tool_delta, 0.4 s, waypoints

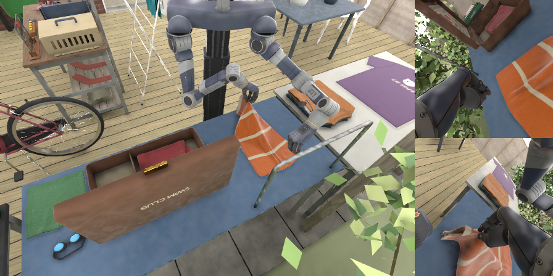R 250 843 936, 9 99 -11, 89 -3 45, 0, tips 15 39 125, 22 53 126, 4 52 126, -13 47 122, -28 49 109. L 418 843 603, 4 99 -14, 89 3 45, 0, tips 14 -53 118, 24 -50 126, 4 -47 124, -13 -51 122, -27 -53 109. Base. Camera 1806, 2 79 61, 100 -2 0

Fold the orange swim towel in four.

R498502488500500500500t506544474i497473486m501485492r500500500l500501500 L498500489500500500500t498508502i500500500m500498501r500500500l500500500 B500500500
